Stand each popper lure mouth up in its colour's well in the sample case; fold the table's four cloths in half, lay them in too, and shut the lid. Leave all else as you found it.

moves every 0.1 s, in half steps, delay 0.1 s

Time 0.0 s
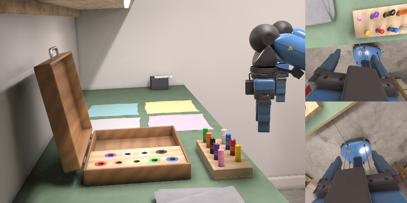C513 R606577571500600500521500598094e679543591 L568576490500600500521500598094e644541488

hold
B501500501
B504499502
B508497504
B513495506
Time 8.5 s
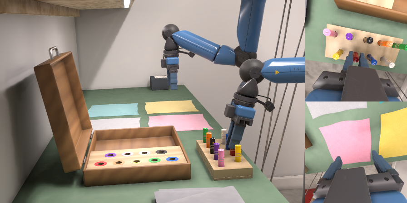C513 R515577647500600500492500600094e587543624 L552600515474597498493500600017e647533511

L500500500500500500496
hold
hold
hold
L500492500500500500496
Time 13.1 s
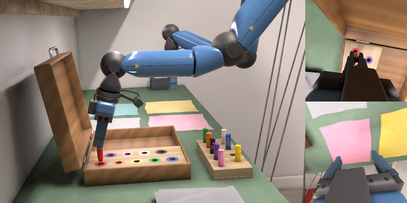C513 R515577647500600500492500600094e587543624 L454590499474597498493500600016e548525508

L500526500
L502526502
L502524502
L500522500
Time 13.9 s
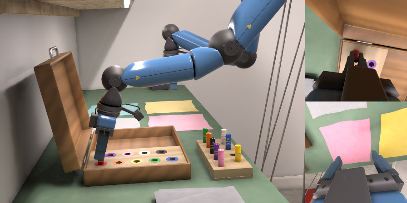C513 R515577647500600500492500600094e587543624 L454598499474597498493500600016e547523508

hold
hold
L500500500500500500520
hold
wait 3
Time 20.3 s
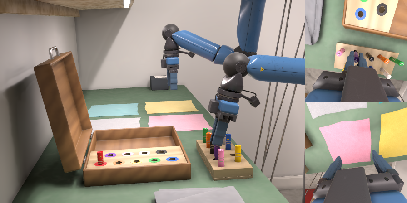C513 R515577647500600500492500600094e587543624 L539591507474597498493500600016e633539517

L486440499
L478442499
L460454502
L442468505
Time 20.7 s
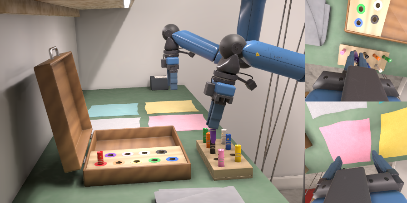C513 R515577647500600500492500600094e587543624 L534579507474597498493500600016e626541516

L424484508
L411494510
L405498511
L403498511
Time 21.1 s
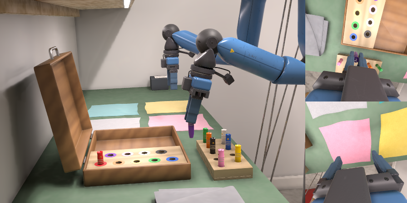C513 R515577646500600500492500600094e587543624 L515577510475597498493500600016e606544514

L403498511
L405498511
L407500512
L407500512
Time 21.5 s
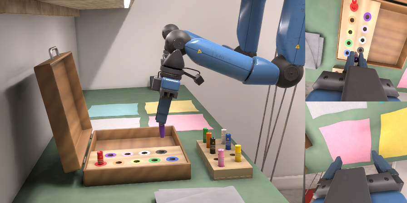C513 R515577647500600500492500600094e587543624 L494577513475597498493500600016e586542514

L405498511
L405498511
L411502510
L420506508
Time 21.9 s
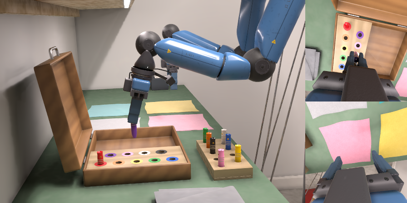C513 R515577647500600500492500600094e587543624 L473577515475597498493500600016e567536515

L438518505
L454530502
L468536498
L476534497
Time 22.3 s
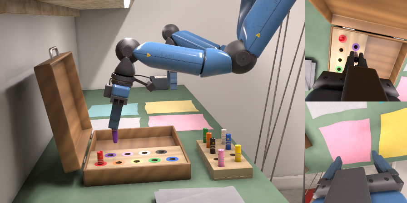C513 R515577647500600500492500600094e587543624 L462583516475597498493500600016e557531515

L486526497
L492516500
hold
L500502500
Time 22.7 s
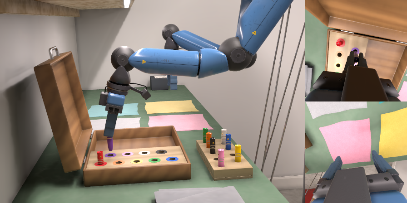C513 R515577646500600500492500600094e587543624 L459587516474597498493500600016e555529515

hold
hold
L500502500
L500508500
L500516498
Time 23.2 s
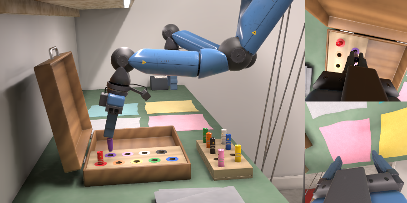C513 R515577647500600500492500600094e587543624 L459588516474597498493500600016e554529515

L502522498
L502528500
L502530500
L500528500
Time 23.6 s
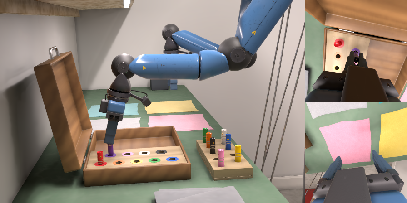C513 R515577647500600500492500600094e587543624 L460594516474597498493500600016e554529515

L500526500
L500518500
L500510500
hold
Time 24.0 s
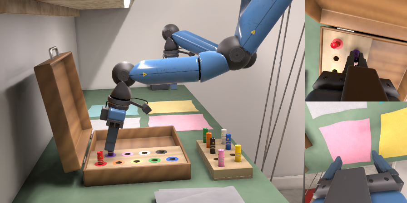C513 R515577647500600500492500600094e587543624 L459598516474597498493500600016e554529515

hold
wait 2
L500500500500500500520
hold
hold
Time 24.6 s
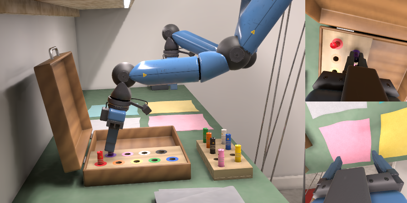C513 R515577647500600500492500600094e587543624 L459598516474597498493500600017e554529515

hold
hold
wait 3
L502492500
L502484500
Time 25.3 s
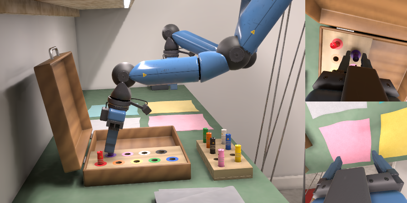C513 R515577647500600500492500600094e587543624 L459598516474597498493500600036e554529515

L500470500
L502458500
L512452501
L526454503
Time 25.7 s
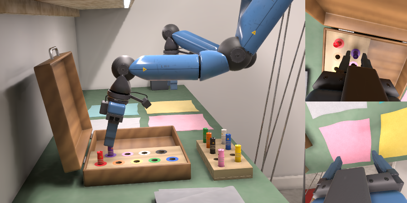C513 R515577647500600500492500600094e587543624 L460591516474597498493500600036e556530515

L548460508
L567472513
L583486518
L593496525
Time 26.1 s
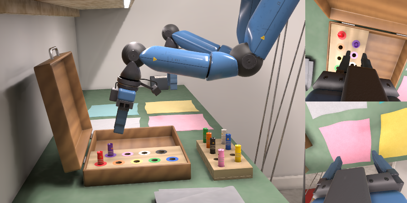C513 R515577647500600500492500600094e587543624 L472583518474597498493500600036e569537515

L597500527
L597502525
L597502525
L597502525
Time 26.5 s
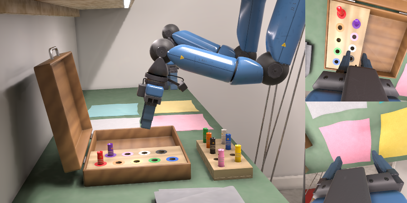C513 R515577647500600500492500600094e587543624 L493583523474596498493500600036e589543516

L595502527
L597502527
L597502525
L595504525
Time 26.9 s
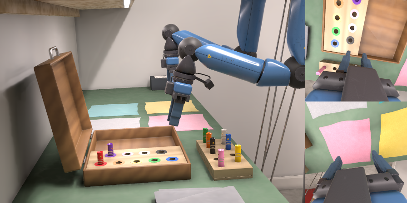C513 R515577647500600500492500600094e587543624 L514583528474597498493500600036e608544513

L587510522
L579518518
L560528511
L542538506
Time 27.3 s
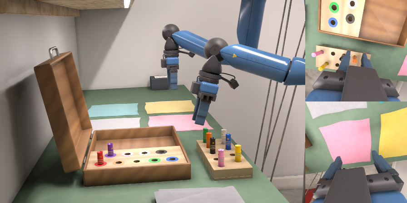C513 R515577647500600500492500600094e587543624 L533586532474597498493500600036e623542507

L524542503
L512540503
L504538500
L502534500
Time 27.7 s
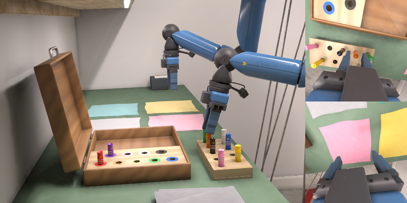C513 R515577647500600500492500600094e587543624 L537594533474597498493500600036e627541505

L500524500
L500516500
hold
hold
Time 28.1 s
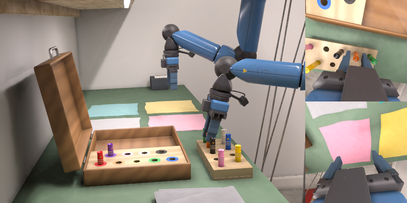C513 R515577647500600500492500600094e587543624 L537599533474597498493500600036e627541505

L500500500500500500496
hold
hold
L500498500500500500496
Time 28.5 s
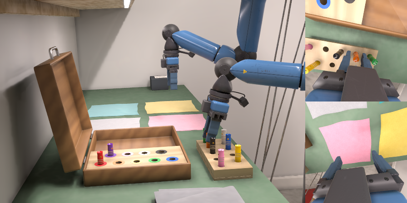C513 R515577647500600500492500600094e587543624 L537600533474597498493500600032e627541505

hold
L500500500500500500496
hold
L500500500500500500496
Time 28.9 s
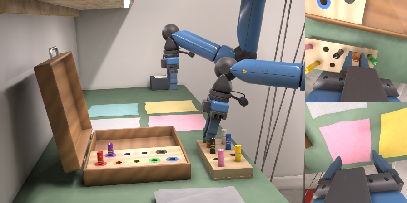C513 R515577647500600500492500600094e587543624 L537600533474597498493500600024e627541505

hold
L500500500500500500496
hold
L502500500500500500496
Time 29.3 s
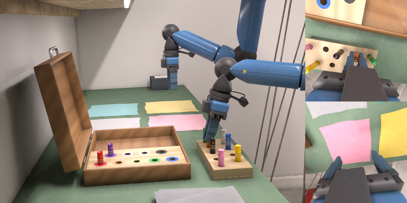C513 R515577647500600500492500600094e587543624 L537600533474597498493500600016e627541505

hold
hold
hold
hold
L500492500
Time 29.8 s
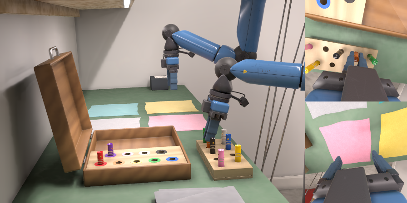C513 R515577647500600500492500600094e587543624 L537600533474597498493500600016e627541505

L500484500
L500472500
L498460500
L498452500
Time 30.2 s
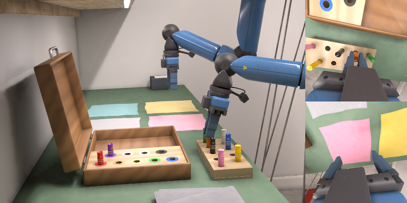C513 R515577647500600500492500600094e587543624 L537594533474597498493500600016e627541505

L496446500
L490442498
L480442495
L465452486
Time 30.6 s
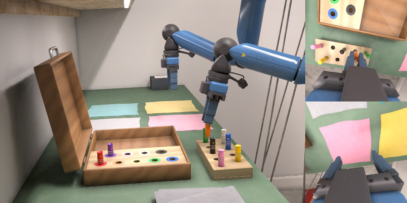C513 R515577647500600500492500600094e587543624 L535581533474597498493500600016e623542507

L451466478
L436482467
L424494458
L418498456
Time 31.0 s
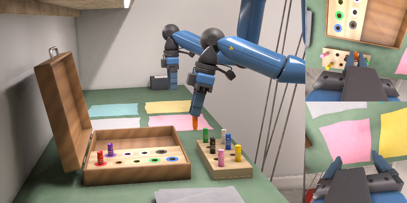C513 R515577647500600500492500600094e587543624 L521577526475597498493500600016e611544512

L418498456
L418500454
L416500454
L416498454
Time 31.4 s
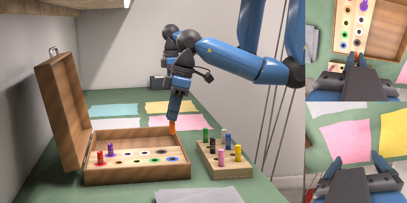C513 R515577647500600500492500600094e587543624 L503577516475597498493500600016e594543514

L416498454
L418498456
L420500456
L424502458
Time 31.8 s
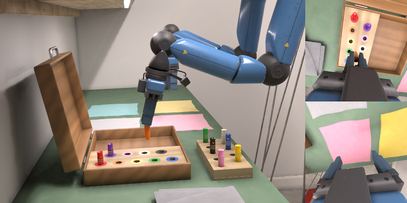C513 R515577647500600500492500600094e587543624 L484577506475597498493500600016e576540512

L432508465
L443518475
L459528486
L470536495
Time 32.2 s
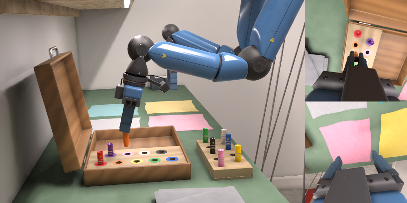C513 R515577646500600500492500600094e587543624 L471581500475597498493500600016e565535510

L478536499
L484526499
L490514500
L498506500
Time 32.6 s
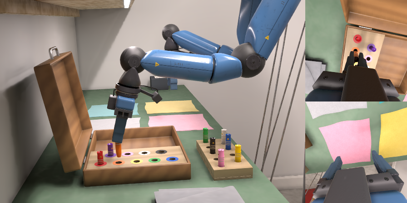C513 R515577647500600500492500600094e587543624 L467587500474597498493500600016e562533509

hold
hold
hold
hold
L500504500
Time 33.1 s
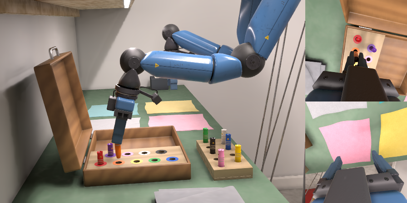C513 R515577647500600500492500600094e587543624 L467587500474597498493500600016e562533509

L500510500
L500516500
L500522500
L500526500
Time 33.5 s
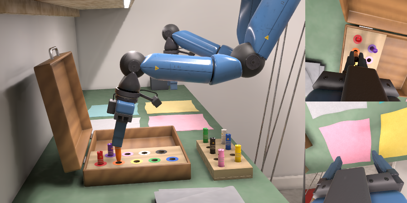C513 R515577647500600500492500600094e587543624 L467590500474597498493500600016e562533509

L500528500
L500528500
L500526500
L502518500
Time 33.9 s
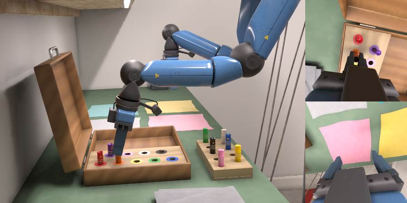C513 R515577647500600500492500600094e587543624 L467597500474597498493500600016e561533509

L502510500
hold
L500502500
hold
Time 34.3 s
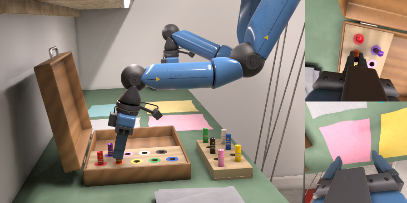C513 R515577647500600500492500600094e587543624 L467598500474597498493500600016e562533509

hold
L500498500500500500520
hold
hold
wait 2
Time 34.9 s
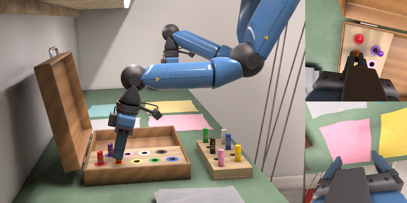C513 R515577647500600500492500600094e587543624 L467598500474597498493500600027e561533509

hold
hold
hold
L500492500
L500484500
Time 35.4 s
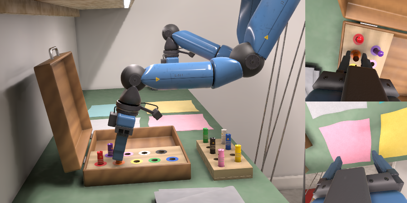C513 R515577647500600500492500600094e587543624 L467598500474597498493500600036e561533509

L500472500
L502462500
L510454502
L522454503
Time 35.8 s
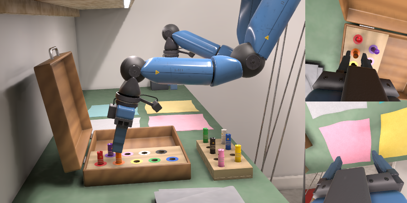C513 R515577647500600500492500600094e587543624 L468590500474597498493500600036e563534510

L542460500
L560470499
L576482496
L586492492
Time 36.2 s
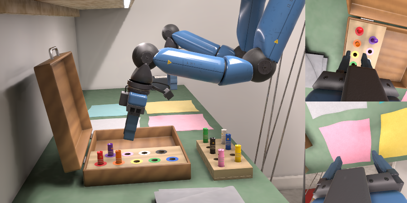C513 R515577647500600500492500600094e587543624 L480583500474597498493500600036e574539510

L595500491
L597502491
L595502491
L595502491
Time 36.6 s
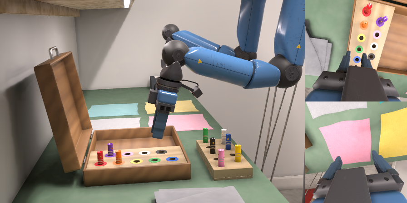C513 R515577647500600500492500600094e587543624 L501583498474597498493500600036e593543512

L595502491
L594500493
L592502492
L591504490
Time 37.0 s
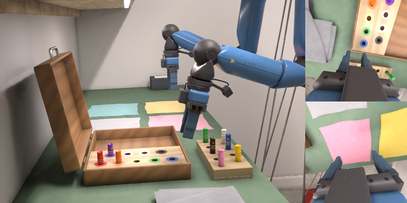C513 R515577647500600500492500600094e587543624 L522583495474597498493500600036e613543516

L582512494
L570520497
L552530501
L534538502
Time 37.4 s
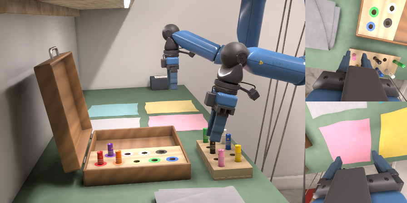C513 R515577647500600500492500600094e587543624 L537587494474597498493500600036e627541522

L520542501
L508540498
L502536500
L500532500
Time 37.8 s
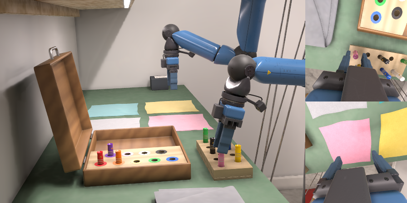C513 R515577647500600500492500600094e587543624 L540596494474597498493500600036e630540523

L500522500
L502512500
L502506500
hold
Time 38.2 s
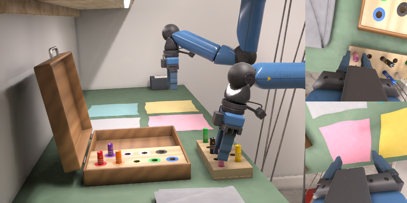C513 R515577647500600500492500600094e587543624 L540599494474597498493500600036e630540523

hold
L500498500500500500496
hold
L500500500
L500500500500500500496
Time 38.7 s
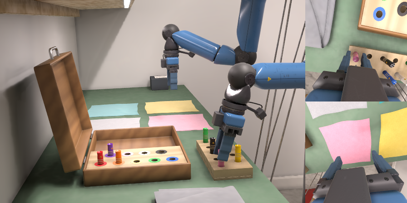C513 R515577647500600500492500600094e587543624 L540599494474597498493500600032e630540523

hold
L500500500500500500496
hold
L500500500500500500496
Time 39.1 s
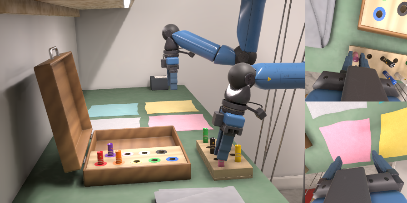C513 R515577647500600500492500600094e587543624 L540600494474597498493500600024e630540523

hold
L500498500500500500496
hold
L500500500500500500496
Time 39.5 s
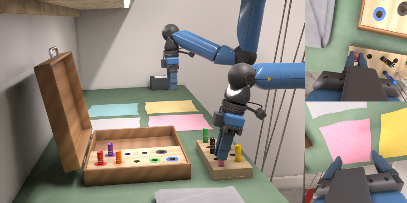C513 R515577647500600500492500600094e587543624 L540599494474597498493500600016e630540523

hold
hold
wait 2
L500492500
L500484500
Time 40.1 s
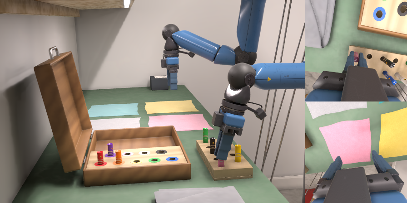C513 R515577647500600500492500600094e587543624 L540599494474597498493500600016e630540523

L500470500
L500458500
L498448500
L494444500
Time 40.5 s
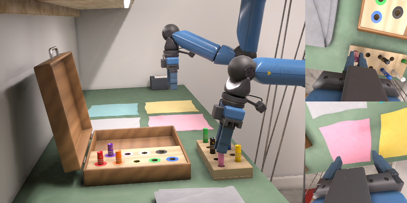C513 R515577647500600500492500600094e587543624 L540592494474597498493500600016e630540523

L486442501
L478442503
L459454510
L441470517
